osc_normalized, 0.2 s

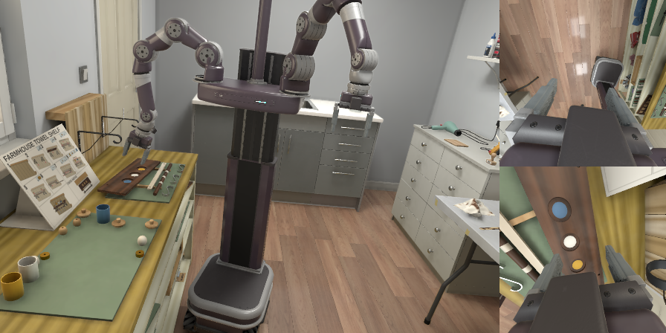R 124 -509 112, 6 -30 -95, 7 -95 31, 84. L 338 415 454, 0 0 -100, 0 -100 0, 94. Base. Camera 1524 352 739, -91 -20 -37, -25 96 10

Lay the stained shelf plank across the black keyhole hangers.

[0.043, -0.103, -0.178, 0.262, 0.065, 0.033, -0.78, 0.001, -0.003, 0.001, 0.000, 0.000, 0.000, -1.00, 0.000, 0.000, 0.000]
